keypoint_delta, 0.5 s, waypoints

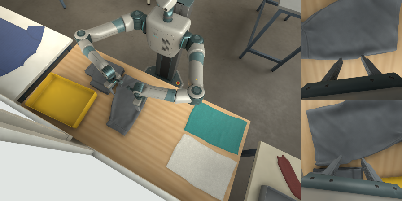R -255 1113 556, 2 100 1, -63 2 -78, 77. L -65 1113 427, -2 100 -2, 38 2 92, 75. Base. Camera 1986, 1 92 38, 100 -1 0

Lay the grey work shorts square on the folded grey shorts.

R507551493484502507506498491 L504551505518497503490501507 B500500500
